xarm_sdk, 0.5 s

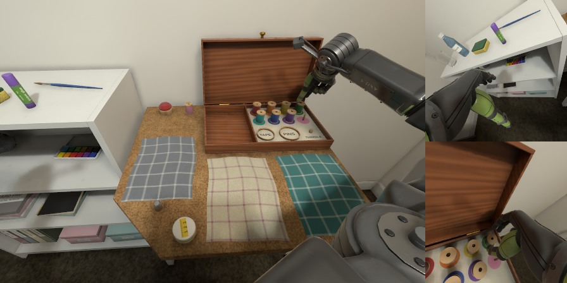R 430 -629 95, 23 7 -97, 30 -95 0, 40, tips 15 19 124, 24 75 125, 6 75 125, -10 41 65, -21 39 59. L 499 249 186, 0 0 -100, -100 0 0, 96, tips 15 12 123, 21 -106 124, 4 -106 125, -13 -107 122, -28 -104 102. Base. Head -31 43. Camera 91 -45 428, 62 -38 -68, -52 -85 0
right.set_servo_cartesian([430.0, -629.1, 94.7, 179.8, -14.2, 17.7])
right.set_gripper_position(358)
right.move_thumb(15.4, 19.3, 124.1)
right.move_index(23.8, 74.8, 125.4)
right.move_middle(6.4, 74.5, 125.4)
right.move_ring(-9.8, 41.2, 64.8)
right.move_little(-21.5, 39.2, 59.3)
left.set_servo_cartesian([498.7, 249.4, 185.8, 179.9, 0.0, -90.0])
left.set_gripper_position(850)
left.move_thumb(15.1, 12.0, 123.1)
left.move_index(21.1, -105.6, 124.2)
left.move_middle(4.0, -106.2, 125.3)
left.move_ring(-12.5, -106.9, 121.5)
left.move_little(-28.1, -104.4, 102.2)
base.move(0.0, 0.0, 0.0)
head.move(-31.4, 43.1)

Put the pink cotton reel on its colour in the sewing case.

right.set_servo_cartesian([436.4, -533.8, 107.2, 179.5, -6.4, 30.3])
right.set_gripper_position(361)
right.move_thumb(15.5, 18.9, 124.2)
right.move_index(23.7, 74.6, 125.4)
right.move_middle(6.4, 74.6, 125.4)
right.move_ring(-9.8, 40.2, 65.6)
right.move_little(-21.2, 39.1, 58.5)
left.set_servo_cartesian([498.8, 249.7, 185.6, 179.9, 0.0, -90.0])
base.move(-0.1, -0.2, 0.0)
